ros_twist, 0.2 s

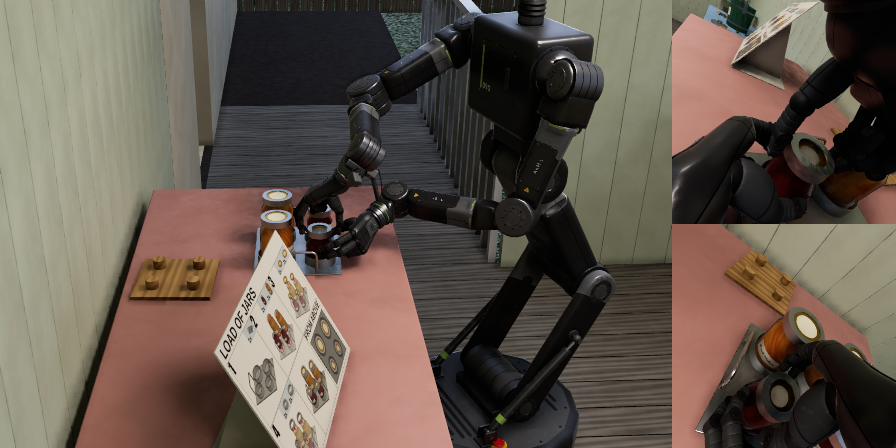R 535 22 92, 0 -1 -100, 89 -46 0, 68, tips 15 6 124, 24 90 125, 6 88 125, -10 41 59, -22 40 54. L 527 25 50, 86 -29 -41, -32 -95 0, 55, tips 15 -11 125, 24 -82 125, 6 -81 125, -10 -43 56, -22 -42 51. Base. Camera 1199 1767 1026, -34 -83 -44, -93 37 1

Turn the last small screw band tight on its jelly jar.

right_twist: {linear: {x: 0.000, y: 0.000, z: 0.000}, angular: {x: 0.00, y: -0.01, z: 1.90}}
right_gripper: {position: 0.067}
right_thumb: {thumb_x: 0.000, thumb_y: 0.000, thumb_z: 0.000}
right_index: {index_x: 0.000, index_y: -0.018, index_z: 0.001}
right_middle: {middle_x: 0.000, middle_y: 0.000, middle_z: 0.000}
right_ring: {ring_x: 0.001, ring_y: -0.003, ring_z: 0.021}
right_little: {little_x: 0.003, little_y: -0.005, little_z: 0.015}
left_twist: {linear: {x: 0.000, y: -0.002, z: 0.000}, angular: {x: 0.00, y: 0.00, z: 0.00}}
left_gripper: {position: 0.041}
left_thumb: {thumb_x: 0.000, thumb_y: 0.000, thumb_z: 0.000}
left_index: {index_x: 0.000, index_y: 0.000, index_z: 0.000}
left_middle: {middle_x: 0.000, middle_y: 0.000, middle_z: 0.000}
left_ring: {ring_x: 0.000, ring_y: 0.000, ring_z: 0.000}
left_little: {little_x: 0.000, little_y: 0.000, little_z: 0.000}
cmd_vel: {linear: {x: 0.000, y: 0.000}, angular: {z: 0.00}}
